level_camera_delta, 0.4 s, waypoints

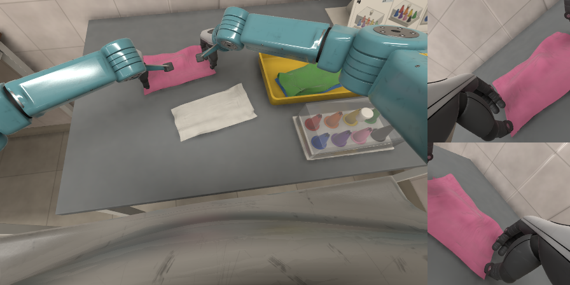R -13 502 517, -3 100 6, -37 -7 93, 25, tips 15 27 124, 21 67 125, 4 67 125. L -213 500 436, -3 100 7, 38 7 -92, 25, tips 15 -26 124, 21 -67 126, 4 -66 125. Base. Head -9 66. Camera 546, 0 91 41, 100 0 0

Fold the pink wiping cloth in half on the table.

R502504497500500500501t500500500i500500500m500500500 L502505496500500500501t500500500i500500500m500500500 B500499500 E500500
